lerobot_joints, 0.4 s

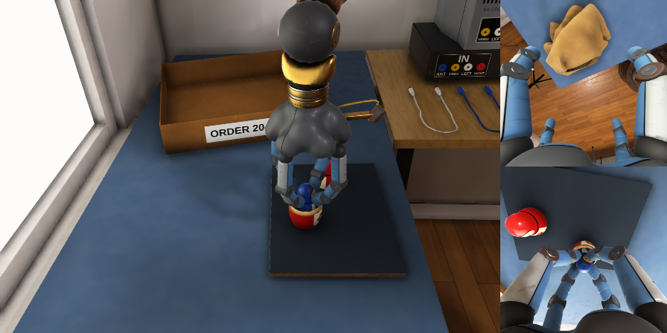R joints 61 98 -127 111 84 -53 14, 572 -397 84, 0 0 -100, 82 57 0, 23, tips 0 -20 178, 22 0 178, 0 23 178, -21 0 178. L joints -29 72 78 93 108 103 -150, 715 402 253, 0 0 -100, 0 -100 0, 195, tips 0 110 179, 110 0 179, 0 -110 179, -110 0 179. Torso joints 409. Camera 780 144 571, -16 -79 -59, -97 25 -6
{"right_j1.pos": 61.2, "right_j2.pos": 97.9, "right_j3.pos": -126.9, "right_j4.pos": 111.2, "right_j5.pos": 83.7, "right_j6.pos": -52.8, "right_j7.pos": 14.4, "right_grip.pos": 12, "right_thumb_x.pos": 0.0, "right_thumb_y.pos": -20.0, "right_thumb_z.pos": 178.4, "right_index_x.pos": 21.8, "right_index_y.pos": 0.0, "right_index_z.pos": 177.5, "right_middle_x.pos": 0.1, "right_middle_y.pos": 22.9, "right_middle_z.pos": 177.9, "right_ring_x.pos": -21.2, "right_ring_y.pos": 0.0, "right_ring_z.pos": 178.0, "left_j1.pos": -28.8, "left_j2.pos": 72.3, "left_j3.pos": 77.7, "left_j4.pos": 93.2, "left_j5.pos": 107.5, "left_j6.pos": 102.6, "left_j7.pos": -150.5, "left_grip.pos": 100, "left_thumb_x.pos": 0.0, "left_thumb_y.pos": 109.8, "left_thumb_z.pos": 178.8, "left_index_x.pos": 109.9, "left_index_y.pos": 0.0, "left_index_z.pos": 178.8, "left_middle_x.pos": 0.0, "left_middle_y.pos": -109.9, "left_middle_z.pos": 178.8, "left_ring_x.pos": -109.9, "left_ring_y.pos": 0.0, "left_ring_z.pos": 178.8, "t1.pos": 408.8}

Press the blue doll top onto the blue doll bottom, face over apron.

{"right_j1.pos": 61.2, "right_j2.pos": 97.9, "right_j3.pos": -126.9, "right_j4.pos": 111.1, "right_j5.pos": 83.7, "right_j6.pos": -52.8, "right_j7.pos": 14.4, "right_grip.pos": 15, "right_thumb_x.pos": 0.0, "right_thumb_y.pos": -23.7, "right_thumb_z.pos": 178.3, "right_index_x.pos": 24.5, "right_index_y.pos": 0.1, "right_index_z.pos": 177.7, "right_middle_x.pos": 0.0, "right_middle_y.pos": 25.7, "right_middle_z.pos": 178.0, "right_ring_x.pos": -23.9, "right_ring_y.pos": 0.0, "right_ring_z.pos": 178.1, "left_j1.pos": -28.8, "left_j2.pos": 72.3, "left_j3.pos": 77.7, "left_j4.pos": 93.2, "left_j5.pos": 107.5, "left_j6.pos": 102.6, "left_j7.pos": -150.5, "left_grip.pos": 100, "left_thumb_x.pos": 0.0, "left_thumb_y.pos": 109.8, "left_thumb_z.pos": 178.8, "left_index_x.pos": 109.9, "left_index_y.pos": 0.0, "left_index_z.pos": 178.8, "left_middle_x.pos": 0.0, "left_middle_y.pos": -109.9, "left_middle_z.pos": 178.8, "left_ring_x.pos": -109.9, "left_ring_y.pos": 0.0, "left_ring_z.pos": 178.8, "t1.pos": 408.8}
